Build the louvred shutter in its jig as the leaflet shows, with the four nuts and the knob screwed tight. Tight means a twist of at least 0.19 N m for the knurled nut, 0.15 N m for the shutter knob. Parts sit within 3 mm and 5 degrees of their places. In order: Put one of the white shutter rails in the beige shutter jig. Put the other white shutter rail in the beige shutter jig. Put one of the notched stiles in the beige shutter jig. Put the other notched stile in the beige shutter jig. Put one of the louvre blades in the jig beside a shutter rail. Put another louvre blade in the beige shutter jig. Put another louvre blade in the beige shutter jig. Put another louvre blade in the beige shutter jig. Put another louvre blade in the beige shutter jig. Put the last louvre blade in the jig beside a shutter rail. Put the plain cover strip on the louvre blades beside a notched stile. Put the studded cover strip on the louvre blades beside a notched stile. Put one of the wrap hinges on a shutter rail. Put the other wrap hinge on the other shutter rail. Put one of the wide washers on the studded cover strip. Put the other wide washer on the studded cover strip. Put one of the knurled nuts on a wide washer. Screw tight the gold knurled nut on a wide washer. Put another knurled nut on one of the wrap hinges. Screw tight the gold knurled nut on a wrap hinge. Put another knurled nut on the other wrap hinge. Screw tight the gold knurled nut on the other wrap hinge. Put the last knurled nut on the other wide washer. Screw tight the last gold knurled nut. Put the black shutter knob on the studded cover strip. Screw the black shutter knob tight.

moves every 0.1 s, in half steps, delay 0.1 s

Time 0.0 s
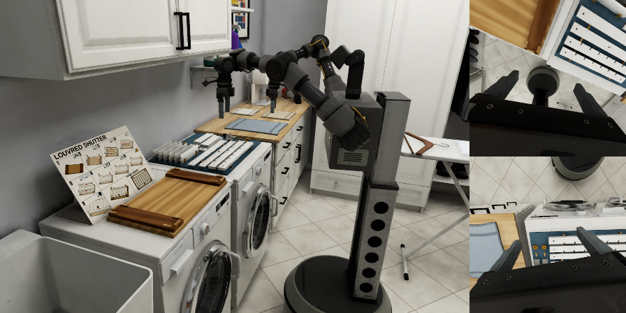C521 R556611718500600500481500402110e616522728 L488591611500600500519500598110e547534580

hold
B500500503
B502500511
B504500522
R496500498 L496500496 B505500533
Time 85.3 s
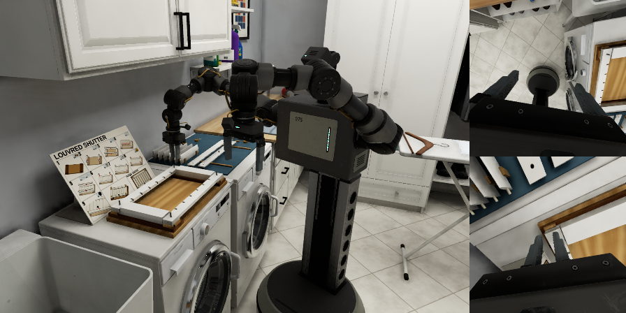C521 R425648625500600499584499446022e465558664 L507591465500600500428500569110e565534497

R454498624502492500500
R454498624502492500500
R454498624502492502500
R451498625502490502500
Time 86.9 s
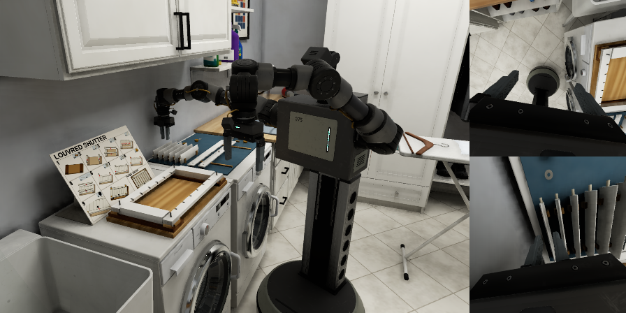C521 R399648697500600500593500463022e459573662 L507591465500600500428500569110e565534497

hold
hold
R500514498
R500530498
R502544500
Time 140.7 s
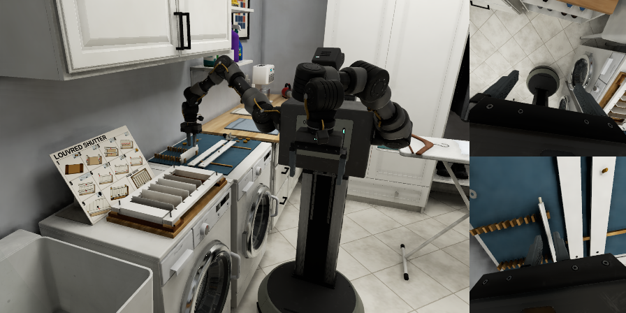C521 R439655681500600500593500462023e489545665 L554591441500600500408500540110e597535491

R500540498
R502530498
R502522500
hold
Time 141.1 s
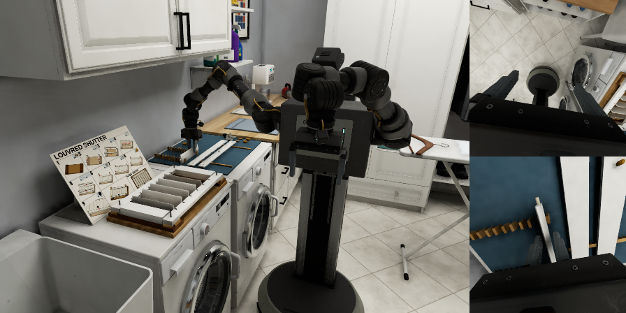C521 R440663681500600500593500462023e487550667 L554591441500600500408500540110e597535491

hold
hold
R502500500500500500477
hold
hold
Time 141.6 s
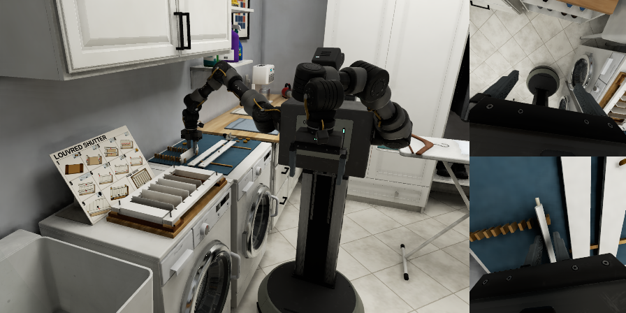C521 R440663681500600500593500462022e487551668 L554591441500600500408500540110e597535491

hold
hold
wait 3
R500476498
R500450498
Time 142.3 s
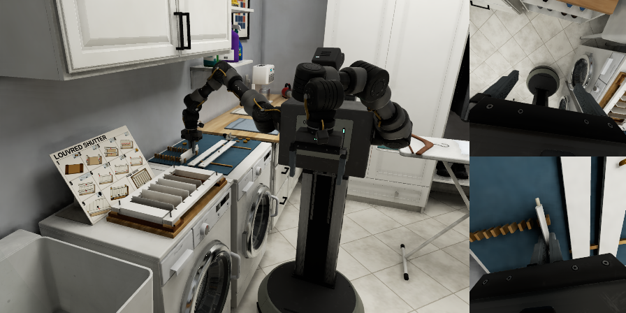C521 R440663681500600500593500462008e487551668 L554591441500600500408500540110e597535491

R499426494
R496416483500496500500
R483422452500470500500
R471440418500444498500
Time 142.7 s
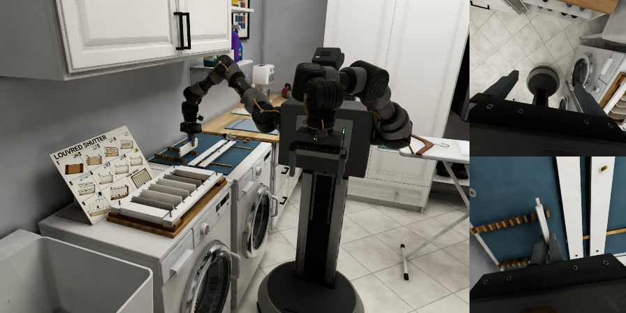C521 R439651679499600500593501463008e490542664 L554591441500600500408500540110e597535491

R471468388500434498500
R474484372498434500500
R487494366498436500500
R497496365498434500500
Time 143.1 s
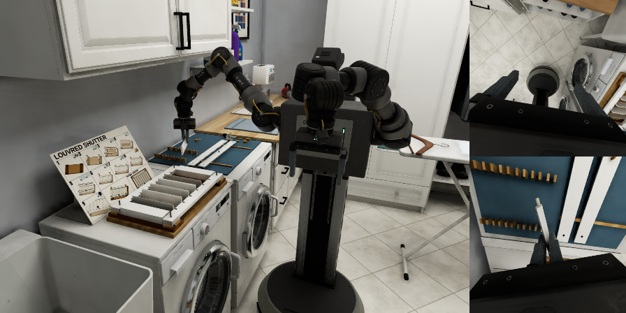C521 R433642659500600501600500505008e486533654 L554591440500600500408500540110e597535491

R508500364498432500500
R512500364498432500500
R518500365500434500500
R521500368500436500500e468486444
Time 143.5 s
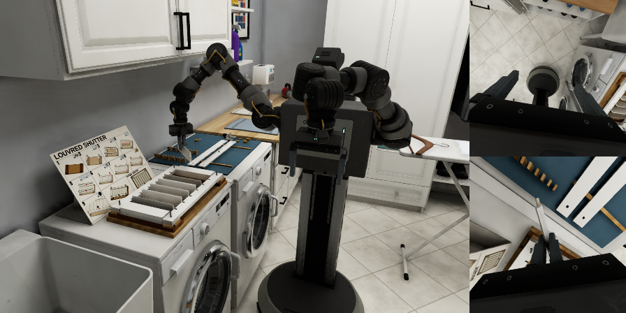C521 R434642631500600500587500550008e480529644 L554591441500600500408500540110e597535491

R523504372498442500500e466492442
R522508382498448500500
R519516402498450500500
R514522427498454500500
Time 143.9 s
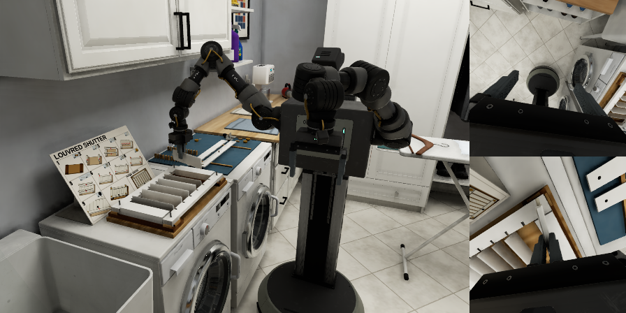C521 R438643605500600501558500581008e473527632 L554591440500600500408500540110e597535491

R509530453498468500500
R505530474500484500500
R503520488
R500506496
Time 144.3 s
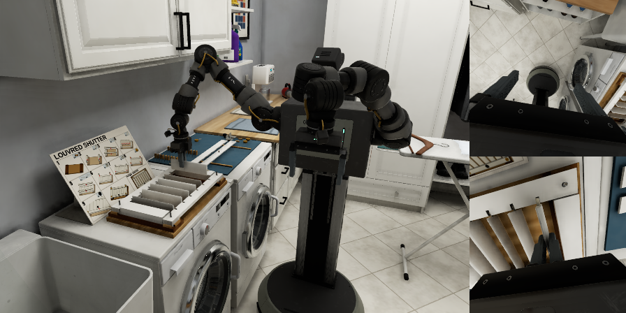C521 R440648594500600500537500593008e466531626 L554591441500600500408500540110e597535491

hold
hold
R500508500
R500520498
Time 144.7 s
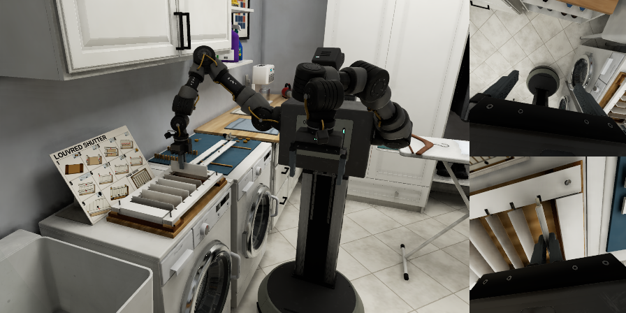C521 R440649593500600500537500593008e466532626 L554591441500600500408500540110e597535491

R500528498
R500530500
R500530500
R500528500
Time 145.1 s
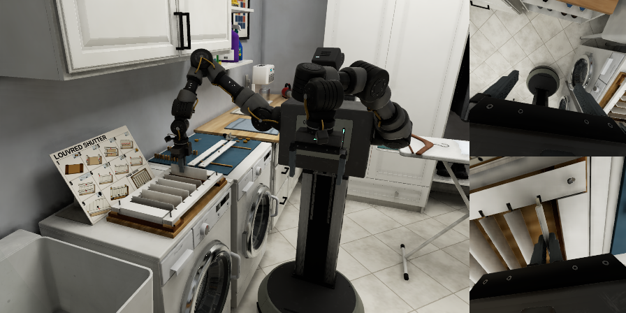C521 R440654593500600500537500593008e462536625 L554591440500600500408500540110e597535491

R502522500
R502518500
R502514500
R500510500
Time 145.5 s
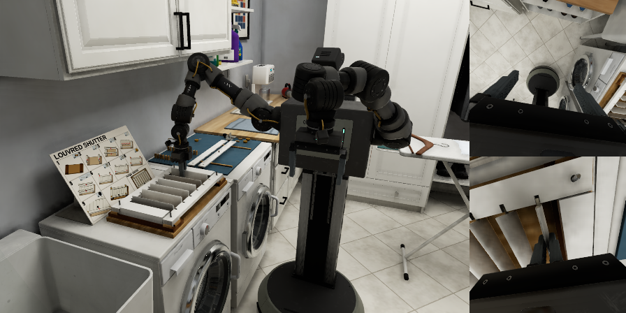C521 R440659593500600500537500593008e460540625 L554591441500600500408500540110e597535491

R500504500
hold
hold
R500504500500500500515
hold
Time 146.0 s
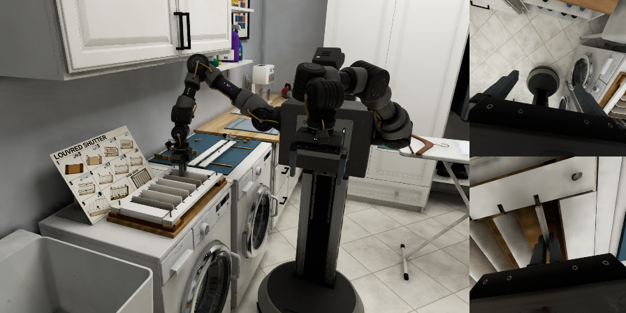C521 R440660593500600500537500593008e459540625 L554591441500600500408500540110e597535491

hold
hold
R500498500
R500484500
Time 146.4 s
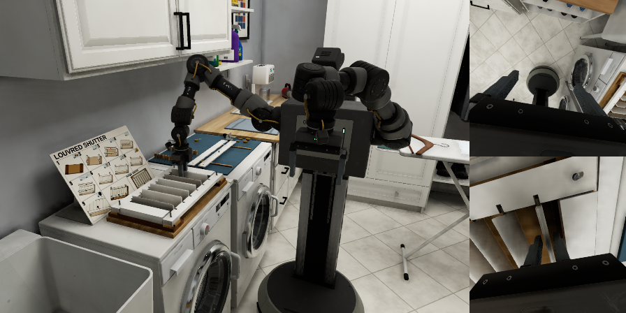C521 R440661593500600500537500593023e459541625 L554591441500600500408500540110e597535491

R500472500
R502470500
R500478496
R492488481
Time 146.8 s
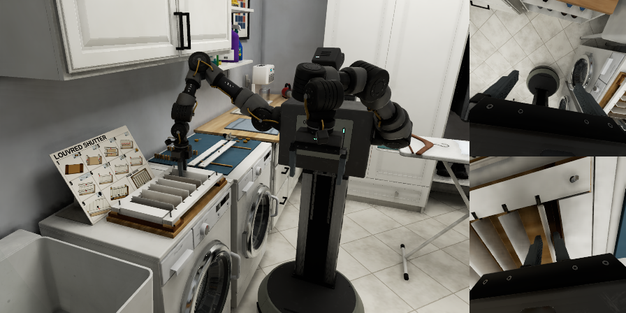C521 R440656593500600500537500593023e461538626 L554591441500600500408500540110e597535491

R486496464
R483500454
R481500452e482508468
R481500454e482508466
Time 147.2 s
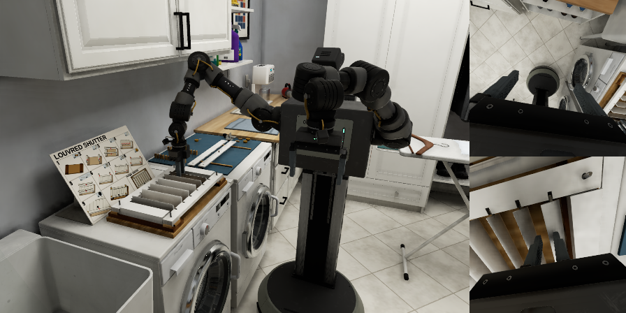C521 R438655587500600500537500593023e459538622 L554591441500600500408500540110e597535491

R481500454e484510468
R481500454e484512468
R481500454e486510466
R481498454498500500500e486508466
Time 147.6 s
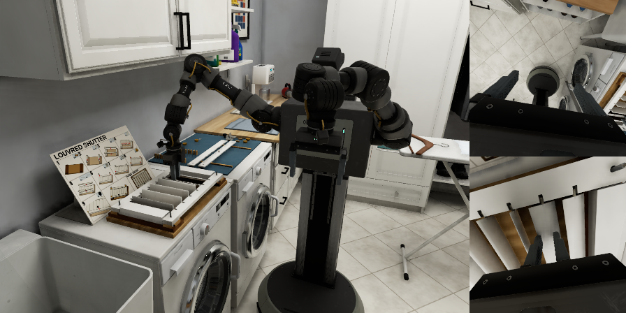C521 R434655577500600501537500593023e456540615 L554591441500600500408500540110e597535491

R483500454
R483498452
R481500454
R481498454
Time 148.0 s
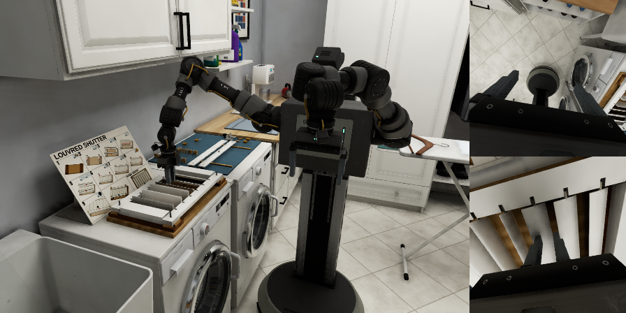C521 R430655568500600500537500593023e453542608 L554591441500600500408500540110e597534490

R481500454
R481500454
R483500454
R481498454
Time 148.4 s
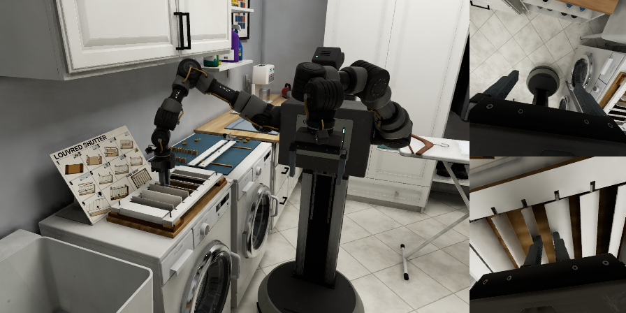C521 R426655558500600500537500593023e451544599 L554591441500600500408500540110e597534491

R481498454
R481500454
R483500454
R481500454
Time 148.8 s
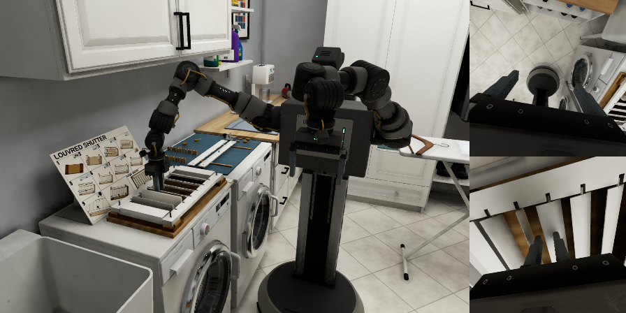C521 R422655548500600500537500593023e450545590 L554591441500600500408500540110e597534491

R481498454
R481500454
R481498452
R481500454
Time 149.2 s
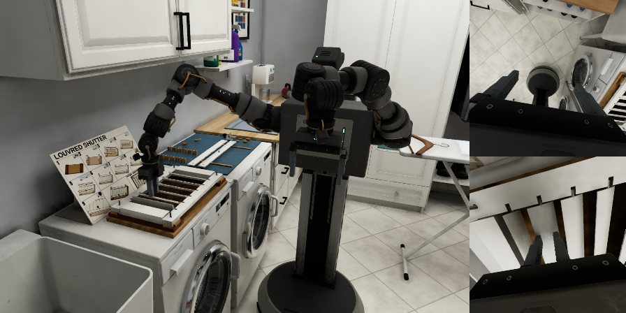C521 R418655539500600500537500593023e450547580 L554591441500600500408500540110e597534491

R481500454
R483500454
R483498456
R489492473
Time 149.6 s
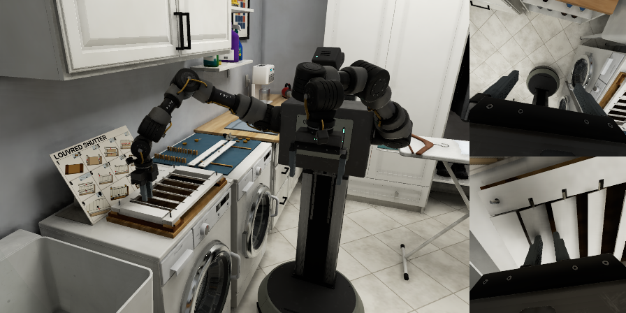C521 R414655529500600500537500593023e451550571 L554591441500600500408500540110e597534491

R495482489
R500466500
R500452502
R502450502
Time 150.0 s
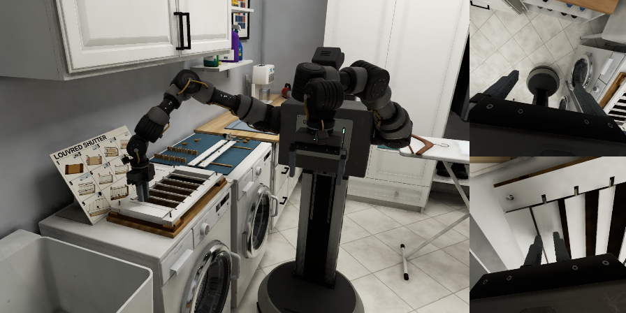C521 R413652526500600500537500593023e452549568 L554591440500600500408500540110e597534491

R502456500
R500474500
R500488500
hold
